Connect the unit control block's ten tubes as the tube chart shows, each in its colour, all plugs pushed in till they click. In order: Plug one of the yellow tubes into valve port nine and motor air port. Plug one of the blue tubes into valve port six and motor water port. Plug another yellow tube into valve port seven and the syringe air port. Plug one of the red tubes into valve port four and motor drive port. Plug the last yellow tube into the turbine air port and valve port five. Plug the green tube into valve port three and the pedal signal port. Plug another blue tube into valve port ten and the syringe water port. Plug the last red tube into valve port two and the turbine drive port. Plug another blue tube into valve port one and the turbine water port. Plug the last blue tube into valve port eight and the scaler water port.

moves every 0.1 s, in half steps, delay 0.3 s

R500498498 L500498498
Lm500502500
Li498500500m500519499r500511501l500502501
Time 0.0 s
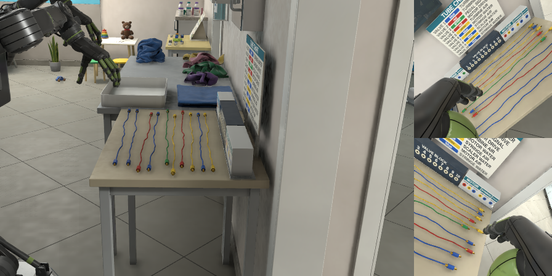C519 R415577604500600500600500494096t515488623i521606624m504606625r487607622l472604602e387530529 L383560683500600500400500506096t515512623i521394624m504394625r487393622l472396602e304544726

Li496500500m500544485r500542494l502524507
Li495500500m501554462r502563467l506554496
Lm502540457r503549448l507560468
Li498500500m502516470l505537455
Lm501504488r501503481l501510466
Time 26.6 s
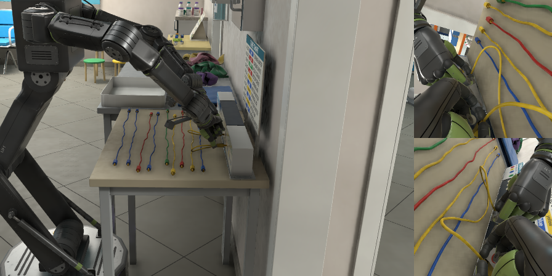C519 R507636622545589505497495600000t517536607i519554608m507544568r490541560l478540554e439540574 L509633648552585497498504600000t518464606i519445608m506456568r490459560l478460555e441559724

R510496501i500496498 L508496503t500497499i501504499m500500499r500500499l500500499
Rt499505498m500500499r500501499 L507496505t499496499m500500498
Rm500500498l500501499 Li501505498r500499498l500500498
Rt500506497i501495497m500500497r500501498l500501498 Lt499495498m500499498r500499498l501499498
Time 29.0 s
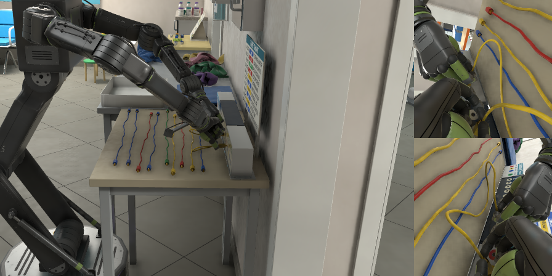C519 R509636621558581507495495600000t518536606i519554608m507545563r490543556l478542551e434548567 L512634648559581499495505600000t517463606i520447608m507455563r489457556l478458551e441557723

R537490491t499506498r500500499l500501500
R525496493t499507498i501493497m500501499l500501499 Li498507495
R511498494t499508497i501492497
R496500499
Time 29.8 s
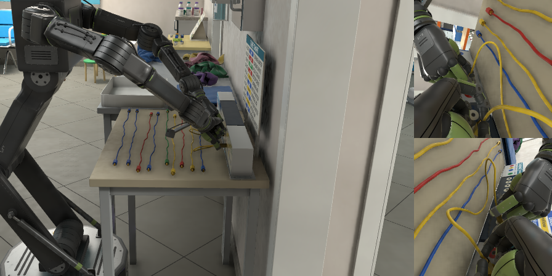C519 R511636621558581507495495600000t518537605i519553608m507545563r490543556l478542551e435549568 L512634648559581499495505600000t518463606i524449608m507455563r489457556l478458551e441557723

Lt500495498
Lm500500501r500501501l501500501
R496496503500500500500
hold
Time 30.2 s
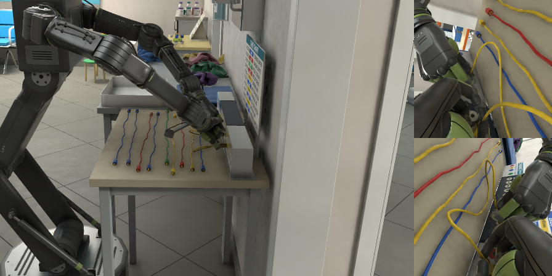C519 R510636621559581506495496600000t516537606i519553608m507545563r490543556l478542551e434549567 L512634648559581499495505600000t517463606i520447609m507455563r489457556l478458551e442557723

hold
L494496503r500499499
R498496502
hold
hold
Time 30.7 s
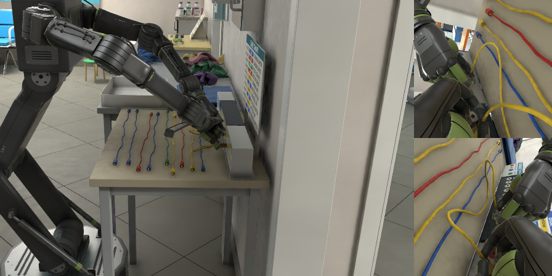C519 R510636621558581506496495600000t517537606i519553608m507545563r490543556l478542551e434549567 L512634648559581499495505600000t517463607i519447609m507455564r490457557l478458552e441557723

hold
Rt502509496i502492495
Rt501507497i501494496m500499501l500500501 Lt501495498i501504497m500500501r500501501l500501500
Rt501502499i500500498m500499505r500498503l501498503 Lt501499499i500498498m500500502r500502504l500501502
R496498503t500497500i498506499m500498508r500499505l501498507 Lt501504500i499493499m500501507r500503505l501502506
Rt501495500i499508499m500499505r500498508l500499504 Lt501505500i499492499m500500506r500502507l500501504
Rt501495500i499507500l500499502 Lt500506500i499493500
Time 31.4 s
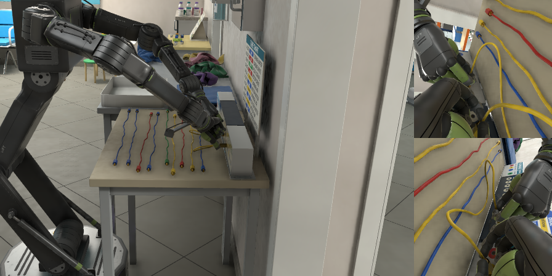C519 R510636621558581506496495600000t517537606i519553608m507545564r490543557l478542552e434549567 L512634648559581499495505600000t517463607i519447609m507455564r490458557l478459552e441557723

Rm500500502r500499504l500500502 Lt500503500i500497500m500500502r500499503l500500502
Lt500501500m500500502r500500502
Rm500500502 Lr500500501
R494492503m499500502l501500501 L492492501m500501503l501500501
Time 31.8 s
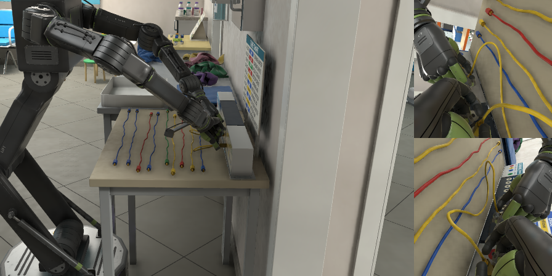C519 R510636621558581506495495600004t518533606i518561607m507543570r490540564l478540557e434549567 L512634648559581499495505600005t518467606i518439607m507456570r490460564l478460557e441557723

R488486502m499500502 L490484501i499500501
R484482502500504500500 L484478504500496500500
R486482502500510500500l500499501 L477474509500490500500l500501501
R488482500498518500500i500499500 L473472522500482502500
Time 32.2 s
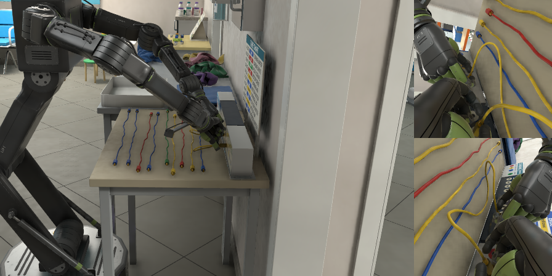C519 R510636621559581506495495600006t518532606i518562608m506543572r490540566l478540559e434548567 L511633648559581499495505600006t518468606i518438607m507456573r490460566l478460559e441557723

R485478496498528502500 L474470544500472502500i500500499
R483472490500536502500 L474472562500464500500
R482472484500538502500 L475478572500462500500e478524558
R481476482500536502500 L480482573500464500500
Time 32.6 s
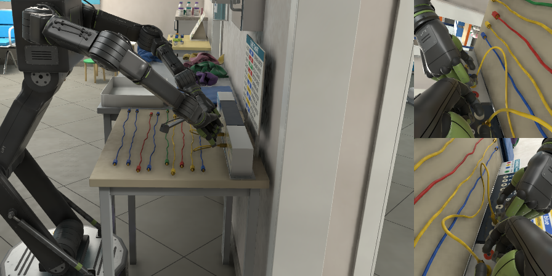C519 R507633621559581502503496600006t518532606i518563608m506543574r490540566l479539560e432545564 L508629650558581504488504599006t518468606i518438608m507457574r490460566l479461560e440560731

R483478478500536500500 L482488573500464500500
R484482474500538500500 L482494575500462502500
R486486472500538502500 L482496575500462502500
R488490471500538502500 L484496577500462502500e482506533
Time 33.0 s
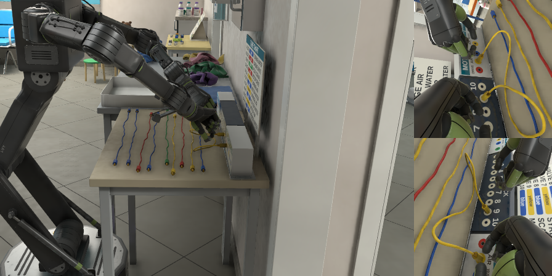C519 R504627617555582486530496595006t518532606i518562608m506543574r490540566l479539560e429540560 L503624666554582519461505592006t518468606i518438608m507457574r490460566l479461560e435566745

R490492471500536502500 L486498577500462502500e484502530
R490494469500536502500 L486500577500464502500
R492496469498538500500 L486502577500464502500
R492498469498538500500 L488500576500462502500
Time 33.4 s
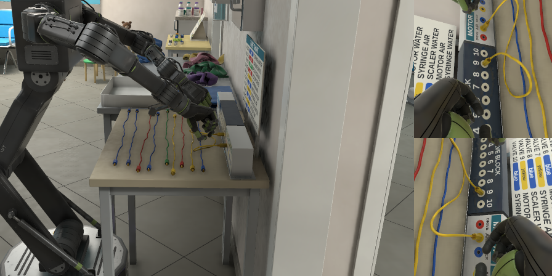C519 R501624610548583471556496583006t518532606i518562608m506543574r490540566l479539560e426540556 L499623683546583533437504577006t518468606i518438608m507457574r490460566l479461560e430569754

R492502469500536502500 L488502576500462502500
R494502469500536502500e509502509 L488504576500464502500e487500520
R496504468500538502500e514502514 L490506578500462502500e488498518
R498506470500538500500 L490506578500462502500e488502516
